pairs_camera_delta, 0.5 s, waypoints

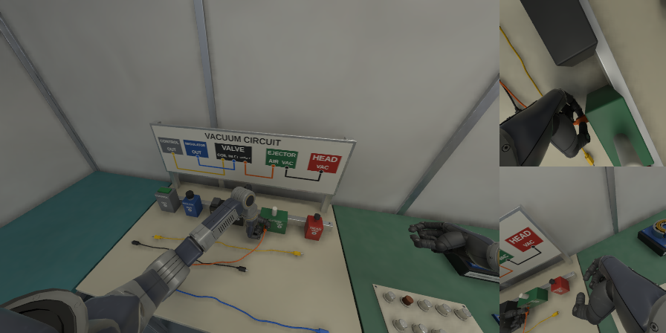R 427 183 450, -71 24 66, 64 -18 75, 14, tips 17 27 106, 17 67 108, 6 44 74, -10 40 66, -21 39 60. L 76 277 723, 80 50 33, 59 -64 -48, 1, tips 17 -35 106, 18 -57 108, 6 -45 62, -11 -44 56, -22 -41 51. Base. Camera 682, 0 -82 -57

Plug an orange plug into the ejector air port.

R: position x=+0 y=+0 z=+1 rotation rx=-0.1 ry=+0.0 rz=+0.0 grip=-1 thumb thumb_x=+0 thumb_y=+0 thumb_z=+0 index index_x=+0 index_y=+0 index_z=-1 middle middle_x=+0 middle_y=+0 middle_z=+0 ring ring_x=+0 ring_y=+0 ring_z=+0 little little_x=+0 little_y=+0 little_z=+0 | L: position x=+3 y=-8 z=+6 rotation rx=+0.1 ry=+0.0 rz=-0.1 grip=-1 thumb thumb_x=+4 thumb_y=-21 thumb_z=-13 index index_x=+5 index_y=+21 index_z=-15 middle middle_x=+0 middle_y=+0 middle_z=+0 ring ring_x=+1 ring_y=+0 ring_z=-1 little little_x=+1 little_y=+0 little_z=+0 | base forward=+0 left=+0 turn_left=+0.0
